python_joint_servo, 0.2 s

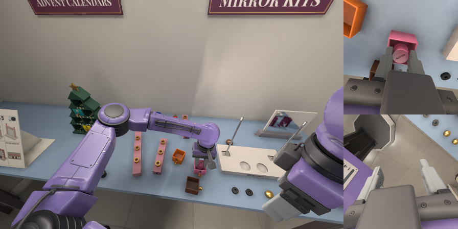R joints 155 48 70 124 -1 -115 48, 300 -136 1184, 0 0 -100, 87 -50 0, 72. L joints 100 21 73 94 -54 -90 112, 483 27 911, -1 0 -100, 26 -97 0, 31. Torso joints 741. Base. Camera 130 32 1469, 72 30 -62, 38 -93 0
right.servo_j([2.710, 0.834, 1.225, 2.164, -0.010, -2.003, 0.834])
right.gripper.move(0.072)
left.servo_j([1.750, 0.366, 1.266, 1.640, -0.942, -1.579, 1.959])
left.gripper.move(0.031)
torso.move(0.741)
base.move(0.000, 0.000, 0.000)

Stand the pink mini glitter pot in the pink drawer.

left.servo_j([1.746, 0.363, 1.262, 1.638, -0.949, -1.571, 1.956])
left.gripper.move(0.028)
